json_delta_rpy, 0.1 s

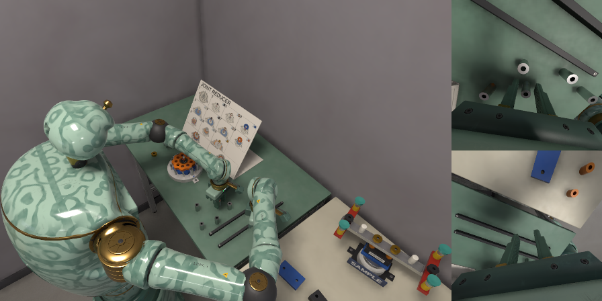R 468 -281 115, 0 0 -100, -81 -59 0, 30. L 457 -71 29, 1 1 -100, -96 -27 -1, 33. Base. Camera 81 -624 1002, 42 57 -71, 80 -60 0

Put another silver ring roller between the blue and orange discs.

{"left": {"position": {"x": 0.0, "y": 0.3, "z": -0.4}, "grip": 0.00}}
